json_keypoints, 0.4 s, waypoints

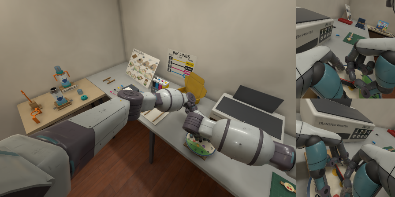R 623 -120 58, 10 4 -99, 38 -93 0, 0, tips 24 47 133, 28 68 136, 9 55 79. L 649 -121 50, -73 -12 -67, -16 99 0, 68, tips 24 3 154, 22 -117 156, 9 -55 83. Base. Camera 151 33 717, 69 29 -66, 39 -92 0
{"right": {"points": [610.8, -124.2, 177.2, 619.1, -110.4, 57.9, 626.7, -129.0, 57.9], "thumb": [24.1, 47.4, 132.6], "index": [27.9, 68.4, 135.7], "middle": [9.0, 55.3, 79.0]}, "left": {"points": [736.8, -106.2, 130.7, 642.1, -77.1, 49.8, 656.7, -164.3, 49.7], "thumb": [23.8, 2.8, 154.5], "index": [22.3, -117.2, 156.4], "middle": [8.7, -54.8, 82.7]}, "base": [0.0, 0.0, 0.000]}

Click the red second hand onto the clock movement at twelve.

{"right": {"points": [611.3, -124.5, 178.2, 619.7, -110.8, 58.8, 627.3, -129.3, 58.9], "thumb": [26.2, 61.0, 124.9], "index": [30.3, 54.3, 126.7], "middle": [9.0, 55.3, 78.9]}, "left": {"points": [756.6, -101.1, 159.0, 661.4, -69.3, 78.1, 677.0, -162.2, 78.0], "thumb": [21.2, 6.9, 153.2], "index": [20.7, -123.4, 154.5], "middle": [8.7, -55.3, 92.0]}, "base": [-0.1, -0.1, 0.000]}
